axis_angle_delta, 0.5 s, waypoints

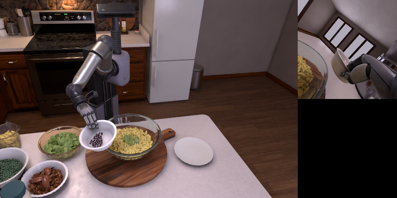R 388 -565 226, 51 -8 -86, 74 -47 49, 0, tips 13 34 103, 18 43 106, 3 42 105, -10 46 101. Camera 946 -1073 827, -43 73 -53, 85 53 4

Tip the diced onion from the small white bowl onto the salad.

position: 2.1 14.3 -0.5; rotation: 0.97 -0.17 0.15 17.0; thumb: 0.4 3.4 -2.2; index: -0.3 -2.7 -1.6; middle: 0.1 -1.3 -0.8; ring: 0.1 -0.2 -0.1
